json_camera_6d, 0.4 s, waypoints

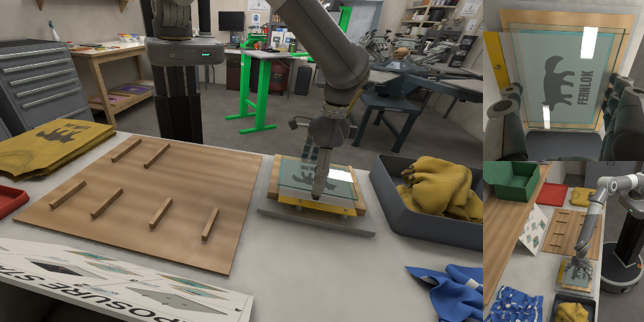R 216 30 626, -5 83 56, 24 -53 81, 152, tips 0 -90 177, 30 90 178, 0 90 178, -30 91 178. Base. Camera 435, 4 -83 -56
{"arm": {"position": [0.216, 0.030, 0.626], "rotation": [-0.970, -0.175, 0.171, 0.239, -0.530, 0.814], "gripper": 0.152, "thumb": [0.000, -0.090, 0.177], "index": [0.030, 0.090, 0.178], "middle": [0.000, 0.090, 0.178], "ring": [-0.030, 0.091, 0.178]}, "base": [0.000, 0.000, 0.000]}

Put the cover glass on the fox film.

{"arm": {"position": [0.216, 0.033, 0.628], "rotation": [-0.970, -0.174, 0.171, 0.239, -0.529, 0.814], "gripper": 0.141, "thumb": [0.000, -0.083, 0.180], "index": [0.030, 0.086, 0.180], "middle": [0.000, 0.083, 0.181], "ring": [-0.030, 0.089, 0.179]}, "base": [0.000, 0.000, 0.000]}
